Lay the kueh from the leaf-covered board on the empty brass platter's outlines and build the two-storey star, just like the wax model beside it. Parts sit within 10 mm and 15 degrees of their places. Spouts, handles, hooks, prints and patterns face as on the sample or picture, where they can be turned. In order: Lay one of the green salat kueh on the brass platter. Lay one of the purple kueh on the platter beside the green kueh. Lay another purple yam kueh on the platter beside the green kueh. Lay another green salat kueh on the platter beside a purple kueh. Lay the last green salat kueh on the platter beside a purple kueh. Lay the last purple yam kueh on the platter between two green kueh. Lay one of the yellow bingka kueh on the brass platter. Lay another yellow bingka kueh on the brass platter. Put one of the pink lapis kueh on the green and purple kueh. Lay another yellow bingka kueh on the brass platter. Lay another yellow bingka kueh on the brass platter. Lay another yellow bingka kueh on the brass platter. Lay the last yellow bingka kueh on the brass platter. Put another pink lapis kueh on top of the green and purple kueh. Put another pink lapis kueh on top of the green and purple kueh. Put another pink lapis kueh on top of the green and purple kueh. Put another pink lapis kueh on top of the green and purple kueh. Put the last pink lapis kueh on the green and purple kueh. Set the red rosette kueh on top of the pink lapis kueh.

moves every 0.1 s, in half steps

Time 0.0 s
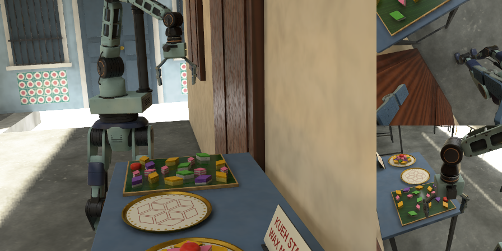C513 R486560694501600500401501514138e418456738

hold
hold
B501498503
B503496506
B505494508
B506492511
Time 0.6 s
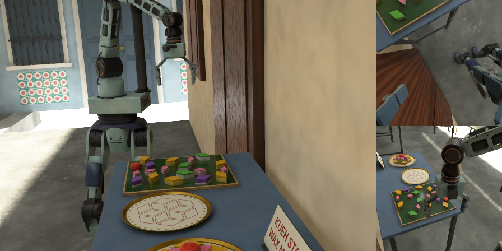C513 R485560695501600500401501512138e416456737

B508490514
B509488517
B510486519
B512485521
B514483524
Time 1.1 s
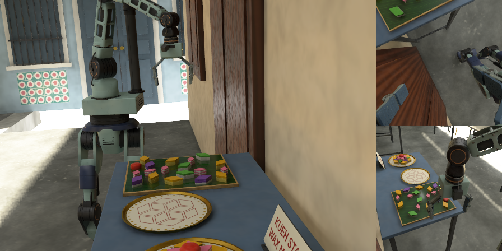C513 R481560696501600500400501505138e411456734

B515481526
B516479529
B517478531
B519477534
B520475536
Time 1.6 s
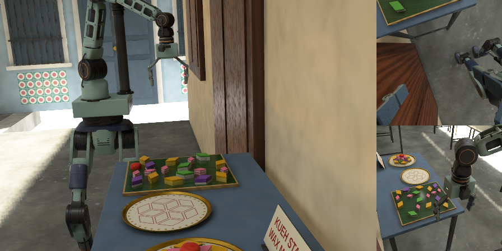C513 R476560698501600500400501493138e402456728

B521473538
B522472540
B524471542
B525470544
B526468545
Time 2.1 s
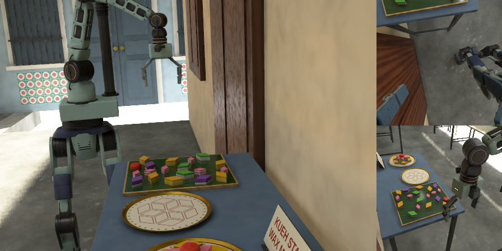C513 R468560699501600500403501477138e390456717

B526467546
B527466548
B528466550
B530464552
B530464552
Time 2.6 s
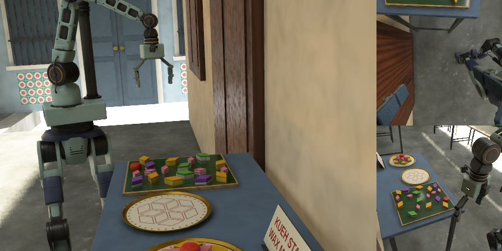C513 R459560699501600500409501460138e379456702

B530463553
B531462554
B531462555
B532462556
B532462555
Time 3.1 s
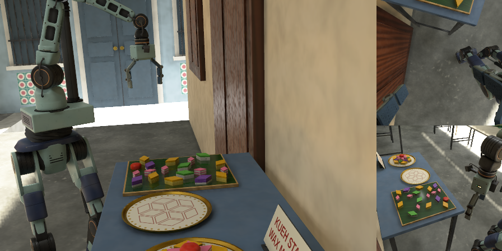C513 R448560697501600500419501441138e370456684

B532461555
B532461556
B532461557
B533461557
B532461555
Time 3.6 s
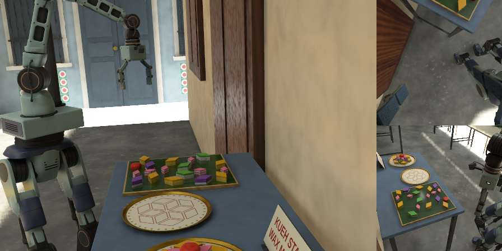C513 R439560693500600501433501426138e365456663

B532461556
B532461556
B532462555
B531463554
B530463553
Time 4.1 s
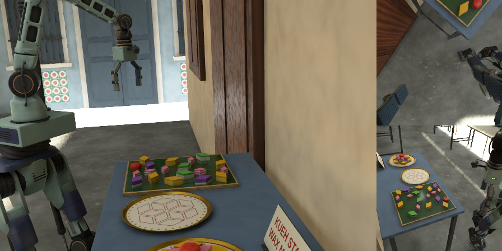C513 R430560687500600501450501413138e364456642

B529464552
B529465550
B528466549
B527467548
B526468547
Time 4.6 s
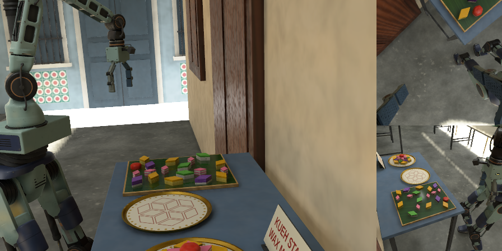C513 R424560680500600501467501405138e368456623

B526468546
B525469544
B524470542
B523472540
B522473538
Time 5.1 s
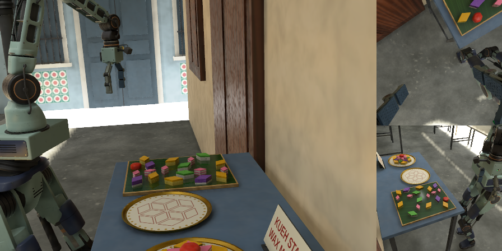C513 R420560673500600501483501401138e373456608

B520475536
B518476534
B517478532
B516479529
B515481527
